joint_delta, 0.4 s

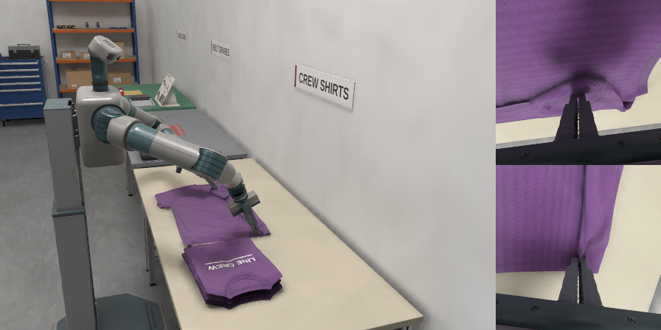R joints 78 48 -113 105 -135 54 -12, 637 -288 828, 40 0 -92, 92 -1 40, 4. L joints 52 45 -87 122 -164 78 -96, 582 196 849, 61 0 -80, 0 100 0, 4. Torso joints 797. Base. Camera 14 -1979 1750, 31 89 -33, 95 -32 1

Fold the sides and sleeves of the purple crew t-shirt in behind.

R495502500505490501507502 L629477309506494470641497 B500500500
